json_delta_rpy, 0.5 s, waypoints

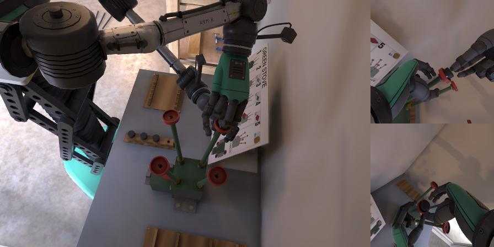R 563 -140 417, -14 -15 -98, 14 -98 13, 33, tips 15 23 125, 23 71 125, 6 71 125, -9 40 66, -21 39 60. L 560 -154 337, 2 -99 13, -99 0 14, 35, tips 15 -22 124, 24 -72 125, 6 -71 125, -10 -41 66, -21 -39 59. Base. Camera 511 -445 883, -7 49 -87, 99 17 2

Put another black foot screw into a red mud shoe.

{"right": {"position": {"x": 2.0, "y": 0.5, "z": 17.2}, "rotation": {"roll": -0.5, "pitch": -3.0, "yaw": 14.7}, "thumb": {"thumb_x": -0.4, "thumb_y": 0.3, "thumb_z": -0.1}, "index": {"index_x": -0.1, "index_y": -0.2, "index_z": 0.0}, "middle": {"middle_x": 0.0, "middle_y": -0.1, "middle_z": 0.0}, "ring": {"ring_x": 0.0, "ring_y": 0.1, "ring_z": -0.5}, "little": {"little_x": 0.0, "little_y": 0.1, "little_z": 0.2}}, "left": {"position": {"x": -0.5, "y": 20.1, "z": -2.0}, "thumb": {"thumb_x": 0.0, "thumb_y": 0.3, "thumb_z": 0.1}, "index": {"index_x": -0.2, "index_y": 0.1, "index_z": -0.2}, "middle": {"middle_x": 0.1, "middle_y": -0.1, "middle_z": 0.3}, "ring": {"ring_x": 0.0, "ring_y": 0.0, "ring_z": -0.2}, "little": {"little_x": -0.4, "little_y": -0.3, "little_z": -0.1}}, "base": {"forward": 0.0, "left": 0.1, "turn_left": 0.0}}
